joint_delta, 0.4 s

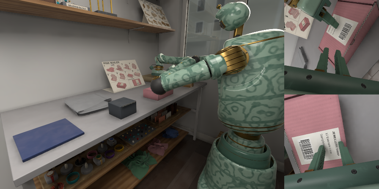R joints 96 4 -75 56 116 -107 -6, 627 8 80, 0 19 -98, 100 1 0, 34. L joints 78 26 -72 133 74 -139 55, 513 68 138, 78 -5 -62, -62 -20 -76, 16. Torso joints 202. Base. Camera 9 909 338, 63 -72 -30, -76 -65 -2

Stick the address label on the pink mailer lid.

R515518499552526480548499 L522637650485720595583500 B500500500
